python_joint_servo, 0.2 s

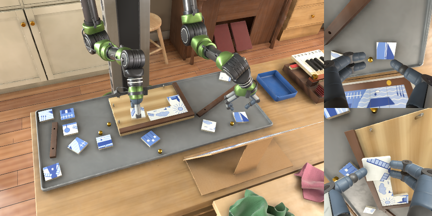R joints -16 2 112 -16 -77 -158, 520 -131 830, 1 -1 -100, -99 15 -1, 45, tips 0 -31 129, 12 31 131, -12 31 131. L joints 1 24 83 -36 -91 -115, 634 297 831, 1 -2 -100, 31 95 -1, 50, tips 0 34 131, 12 -33 132, -12 -33 132. Torso joints 577. Base. Camera 1275 -333 1704, -63 26 -73, 35 94 4
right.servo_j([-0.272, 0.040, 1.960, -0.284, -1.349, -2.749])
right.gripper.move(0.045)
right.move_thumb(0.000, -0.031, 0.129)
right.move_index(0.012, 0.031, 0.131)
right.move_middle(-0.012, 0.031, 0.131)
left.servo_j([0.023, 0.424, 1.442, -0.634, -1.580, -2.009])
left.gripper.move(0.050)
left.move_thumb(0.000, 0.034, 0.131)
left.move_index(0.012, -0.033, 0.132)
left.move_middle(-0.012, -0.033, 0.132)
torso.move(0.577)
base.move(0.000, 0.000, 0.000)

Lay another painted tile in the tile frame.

right.servo_j([-0.288, 0.023, 1.980, -0.195, -1.329, -2.868])
right.gripper.move(0.030)
right.move_thumb(0.000, -0.020, 0.124)
right.move_index(0.012, 0.022, 0.128)
right.move_middle(-0.012, 0.022, 0.128)
left.servo_j([0.055, 0.471, 1.371, -0.657, -1.596, -1.969])
left.gripper.move(0.049)
left.move_middle(-0.012, -0.032, 0.132)
